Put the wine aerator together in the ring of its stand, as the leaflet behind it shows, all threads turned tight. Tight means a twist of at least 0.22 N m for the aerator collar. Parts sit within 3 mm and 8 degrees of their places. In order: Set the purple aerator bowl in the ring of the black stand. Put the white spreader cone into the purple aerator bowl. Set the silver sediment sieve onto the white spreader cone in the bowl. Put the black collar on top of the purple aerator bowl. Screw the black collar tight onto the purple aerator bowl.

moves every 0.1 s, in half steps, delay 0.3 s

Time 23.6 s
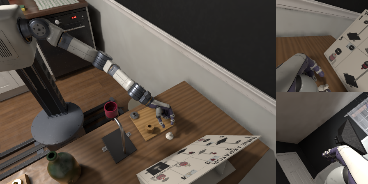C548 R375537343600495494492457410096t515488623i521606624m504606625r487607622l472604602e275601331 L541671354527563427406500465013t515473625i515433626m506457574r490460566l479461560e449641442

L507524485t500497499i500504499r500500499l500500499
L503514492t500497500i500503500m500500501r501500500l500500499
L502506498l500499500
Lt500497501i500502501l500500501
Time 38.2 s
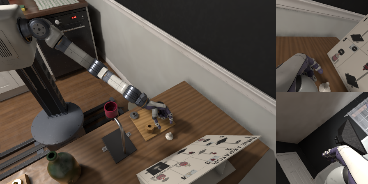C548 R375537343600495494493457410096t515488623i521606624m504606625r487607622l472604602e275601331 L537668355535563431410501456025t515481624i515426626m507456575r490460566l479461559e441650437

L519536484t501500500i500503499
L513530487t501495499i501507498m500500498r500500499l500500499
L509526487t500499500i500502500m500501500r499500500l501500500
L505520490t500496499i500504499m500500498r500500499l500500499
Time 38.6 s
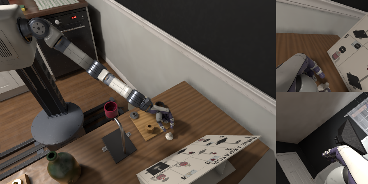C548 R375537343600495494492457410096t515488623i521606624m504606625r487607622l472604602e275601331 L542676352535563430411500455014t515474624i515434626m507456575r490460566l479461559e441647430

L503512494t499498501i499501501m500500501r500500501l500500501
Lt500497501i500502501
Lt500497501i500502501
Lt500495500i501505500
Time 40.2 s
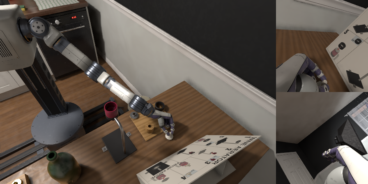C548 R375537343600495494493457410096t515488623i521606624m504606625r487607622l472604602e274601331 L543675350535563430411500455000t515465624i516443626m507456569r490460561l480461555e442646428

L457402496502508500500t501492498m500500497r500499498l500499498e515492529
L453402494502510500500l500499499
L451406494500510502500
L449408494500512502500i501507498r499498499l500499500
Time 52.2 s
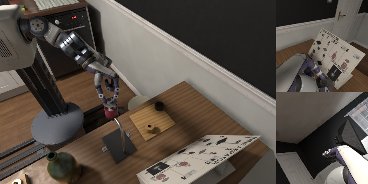C548 R375537343600495494493457410096t515488623i521606624m504606625r487607622l472604602e275601331 L476605343509574434401500487008t516469624i515437625m507456567r490458560l478460554e451631427

L500510500
L500510500e503502510
L500510500
L500510502
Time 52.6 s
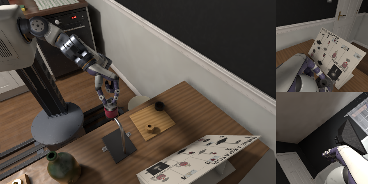C548 R375537343600495494493457410096t515488623i521606624m504606625r487607622l472604602e275601331 L476607342509574434401501487008t516469624i515437625m507456565r490458559l479459553e451633428

L500510502
L500512500
L500510500
L500510500
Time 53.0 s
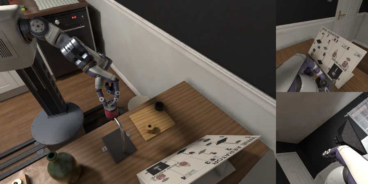C548 R375537343600495494493457410096t515488623i521606624m504606625r487607622l472604602e275601331 L476609343509574434401501487008t516469624i515437625m507456565r490458559l479459553e451633430

hold
hold
Lr500499499
hold
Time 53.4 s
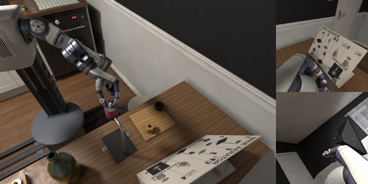C548 R375537343600495494493457410096t515488623i521606624m504606625r487607622l472604602e275601331 L476611343509574433401501487008t516469624i515437625m507456565r490458559l479459553e451634431

Lt500495499i501505499
Lt500498500i500502500r500501500
Lt500501500i500499500r500501501
L502500498t500503500i500497500
Lt500504500i500497500
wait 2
L499486512i500499500
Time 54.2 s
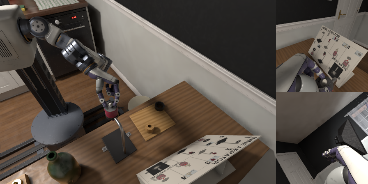C548 R375537344600495494493457410096t515488623i521606624m504606625r487607622l472604602e275601331 L476611343509574434401501487011t516471624i515435625m507456565r490459559l479459553e451634431

L498476528t500505500i500495500m500500501l500500501
L507486556500496498500t499516500i499483500m500499503r500501503l500502502
L517510579500494498500t499527500i500472500m500500506r500501505l501502503
L529536586498492500500t499526500i500474500m500500506l500502503
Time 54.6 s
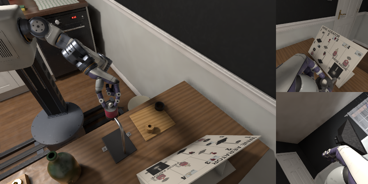C548 R375537343600495494493457410096t515488623i521606624m504606625r487607622l472604602e275601331 L476610344509574434401500487014t516474625i516433626m507456565r490459559l479459553e452633432

L537552581498490500500m500501505r500500504l500501503
L545560574500488500500
L548562570500486500500l500500502
L552562568498484500500m500500501e461542566
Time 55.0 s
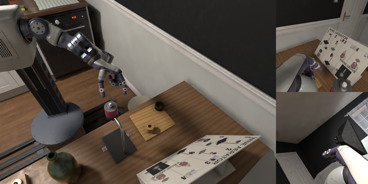C548 R375537344600495494493457410096t515488623i521606624m504606625r487607622l472604602e275601331 L480613360513573433402501482056t515501625i515404626m507456572r490460564l479461556e451639448

L554566568498484500500l500500501
L556564565500484498500l500500501
L558566563500484498500
L559564559498484498500
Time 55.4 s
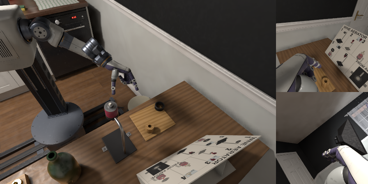C548 R375537343600495494493457410096t515488623i521606624m504606625r487607622l472604602e274601331 L492628376520573434404500471061t515505625i515401626m507456574r490460566l478461559e443648462

L561564559498484500500e463524533
L563566557498484500500e468518529
L565568553498484498500e472516521
L562572545498486498500e475518510
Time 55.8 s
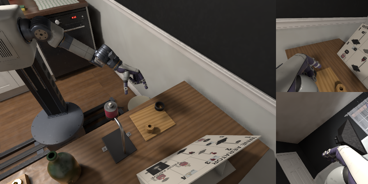C548 R375537343600495494493457410096t515488623i521606624m504606625r487607622l472604602e274601331 L503639387527572436407501462061t515505625i515401626m507456574r490460566l478461559e434655470

L564574539500486498500e482514504
L559578527500488500500e488512495
L552576516500490500500e493512487
L538564503498492500500e494512480
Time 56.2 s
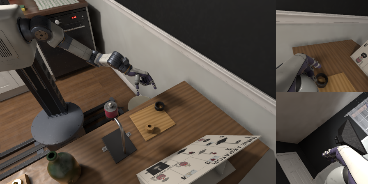C548 R375537343600495494493457410096t515488623i521606624m504606625r487607622l472604602e274601331 L518656399534571438412501452061t515505625i515401626m507456574r490460566l478461559e429658473

L521546492e496508480
L509522491500498498500e499504488
hold
hold
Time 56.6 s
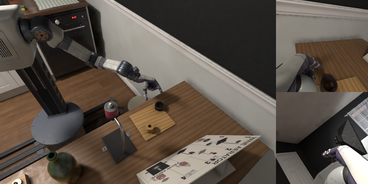C548 R375537343600495494493457410096t515488623i521606624m504606625r487607622l472604602e275600331 L527668401537571440415500447061t515505625i515401626m507456574r490460566l478461559e428660470

hold
L510510497
L520522494t500496500i500504500
L526534494500498502500
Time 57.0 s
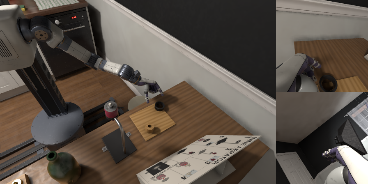C548 R375537343600495494493457410096t515488623i521606624m504606625r487607622l472604602e275601331 L527670400538571440415501447061t515505625i515401626m507456574r490460566l478461559e428660469

L527538492t500496500i500503500
L521536488t500497500i500503500
L515534489t500499500i500501500
L511528489t500495501i500505501m500500499r500500499l501499499
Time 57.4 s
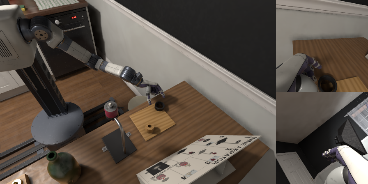C548 R375537343600495494493457410096t515488623i521606624m504606625r487607622l472604602e275601331 L531675399538571440415500447055t515501625i515405626m507456574r490460566l478461559e429660466

L507524489t500492500i500507500m499500500r500500501l501500500
L503516492t500491499i500509499
L502508496t500493499i500507499m500500501r500500501l500500501
Lt500492499i500508499
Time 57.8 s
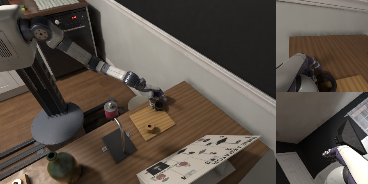C548 R375537343600495494493457410096t515488623i521606624m504606625r487607622l472604602e275601331 L535682396538571440415500447047t515496625i515411626m506456574r490460565l479461559e430660462

Lt500496500i500504500m500500499r500500499
Lt500501500i499500500m500500499
Lt500497500i500504500
Lt500492500i501509500m500500498r500500498l500500498
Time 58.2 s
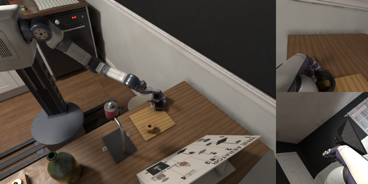C548 R375537343600495494493457410096t515488623i521606624m504606625r487607622l472604602e275601331 L535683396538571440416500446035t515488624i515419625m506456574r490460566l479461560e430660461

Lt500488499i501512499m500500497r500500497l501500497
L500496500t501489499m500500497
L498480498t501489499i501511499m500500497r500500497l501499497
L494458495m500500497r500500497e511490509
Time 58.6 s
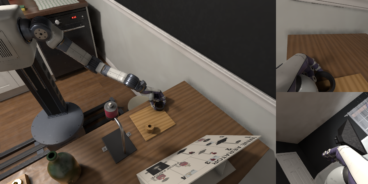C548 R375537343600495494493457410096t515488623i521606624m504606625r487607622l472604602e275601331 L535683396538571440416500446034t515488624i515420626m506456572r490460564l479461558e430660461

L485430487500502500500t500490499i501510499m500500497l500500498e515486511
L478410480500504500500m500500497r500500497l500500498e519484506
L470400473500506500500m500500497l500500498e520482498
L465396467500506500500m500500497r499499497l500499498e524480494
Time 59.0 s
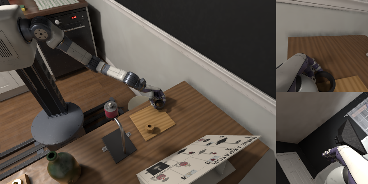C548 R375537343600495494493457410096t515488623i521606624m504606625r487607622l472604602e275601331 L533675394538571440415500447034t515487624i515420625m506456568r491460561l479460555e431659462

L461402465500506500500t501491499m500500497l500499498e525478488
L459402461500506500500m500499498e529476483
L456406460500508502500e530474477
L456404458500508502500m500499499r500499499l500499499e534472473
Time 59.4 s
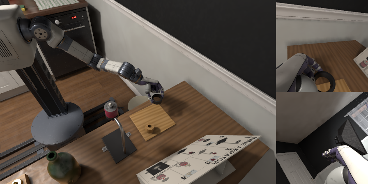C548 R375537343600495494493457410096t515488623i521606624m504606625r487607622l472604602e275601331 L525652387535571439413500450034t515488624i515420625m506456564r490459557l479459552e436655461

L452408456500508500500e533468469
L450410454500508500500e533466467
L448412452498508500500e533462461
L448416450500508502500e532458455
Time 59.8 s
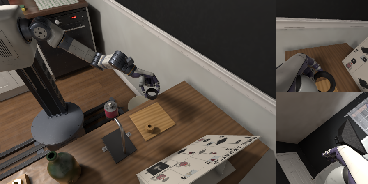C548 R375537343600495494493457410096t515488623i521606624m504606625r487607622l472604602e275601331 L517635379532571437411500454035t515488624i515420625m506455563r490458556l478458551e442649456

L443418447500508502500e532456449
L441420445500508500500
L437424443500508500500
L435428441500508500500
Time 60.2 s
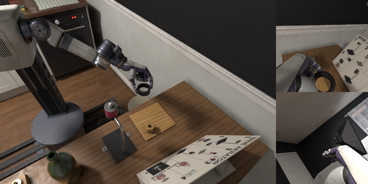C548 R375537343600495494492457410096t515488623i521606624m504606625r487607622l472604602e275601331 L505617369529571436409500459035t515488624i515420625m506455563r490458556l478458551e449641447

L432438438500508500500
L428450434500506500500
L426468430498506502500
L426492432e482490435
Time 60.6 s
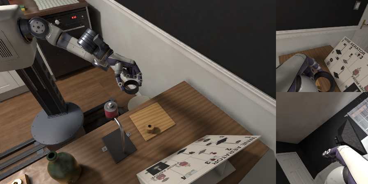C548 R375537343600495494492457410096t515488623i521606624m504606625r487607622l472604602e275601331 L491602357526571434407500464035t515488624i515420625m506455563r490458556l478458551e452632432

L446522450500504500500
L472544474
L489550491
L498536498
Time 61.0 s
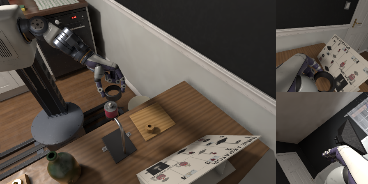C548 R375537343600495494492457410096t515488623i521606624m504606625r487607622l472604602e275601331 L477599344524571433406500466035t515488624i515420625m506455562r490458556l478458551e449630420

L500520500
hold
hold
hold
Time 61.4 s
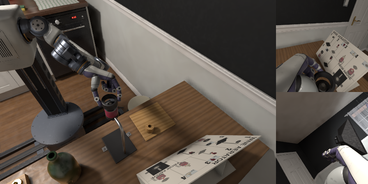C548 R375537344600495494493457410096t515488623i521606624m504606625r487607622l472604602e275601331 L476607343523571433406500467035t515488624i515420625m506455562r490458556l478458551e448635422

L502504498t501488499i500511499r500499500
L504508498500502500500t501482498i501517497m500500501
L502510498t502480497i502519497
L500510500500500502500t501479497i502520497
L500510500500502502500
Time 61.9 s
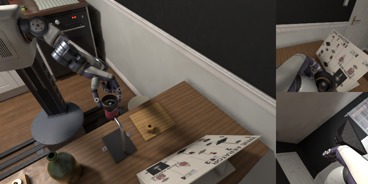C548 R375537343600495494493457410096t515488623i521606624m504606625r487607622l472604602e275601331 L476608342523571433406500467035t516488624i515420625m506455563r490458556l478458551e447635422

L500510500500508500500m500500499
L500506500500512498500
L500504500500516500500
L500504500500518500500t501481497i503519497
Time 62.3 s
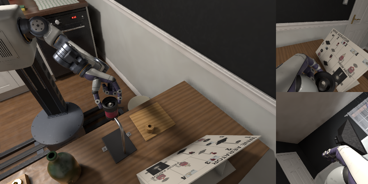C548 R375537343600495494493457410096t515488623i521606624m504606625r487607622l472604602e275601331 L476610342521571433405499469034t516487624i514421625m506455563r490457556l478458551e447637424

L500502502500520500500
L502500504500520500500
L504500504500522500500e509498529
L506500501500522500500
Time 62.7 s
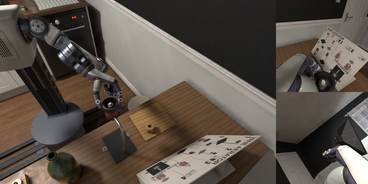C548 R375537343600495494493457410096t515488623i521606624m504606625r487607622l472604602e275601331 L476611342512571431402500482034t515487624i515420625m506455562r490457556l478458551e448638428

L506500499500524500500
L506500497500528500500
L504500496500530500500
L504500498498534500500
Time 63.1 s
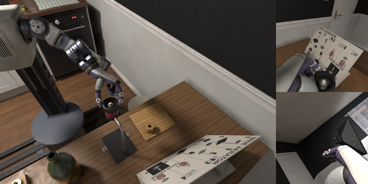C548 R375537343600495494493457410096t515488623i521606624m504606625r487607622l472604602e274601331 L476611342503571430400500496034t516487624i516421625m506455562r490457556l478458551e449638433

L502500500500540500500
L504500500500556500500
L506500497500572500500
L508500497500578502500
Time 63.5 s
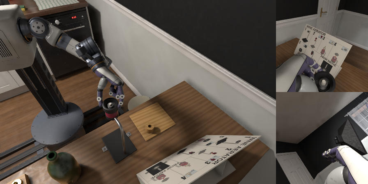C548 R375537343600495494493457410096t515488623i521606624m504606625r487607622l472604602e275601331 L476611342487571431402500519034t516487624i515421625m506455562r490457556l478458551e450638437

L506500496500580500500
L503502494498580500500
L503502492498580500500
L503502492500578500500
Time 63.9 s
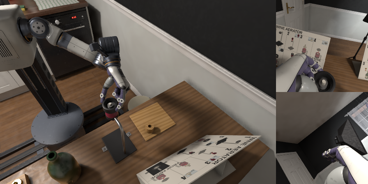C548 R375537344600495494493457410096t515488623i521606624m504606625r487607622l472604602e275601331 L476611342455571447423499564034t516487624i516421625m506455562r490457556l478458551e453633438

L501502492500576500500
L499500492500564500500
L499500494500548500500
L498500498500526498500
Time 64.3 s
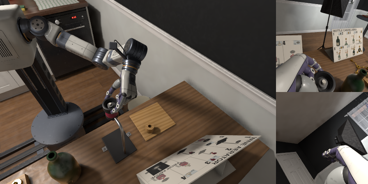C548 R375537344600495494492457410096t515488623i521606624m504606625r487607622l472604602e275601331 L476611342431571483476499597034t516487624i516421625m506455562r490457556l478458551e455620423

hold
hold
L500502500500500500500
hold
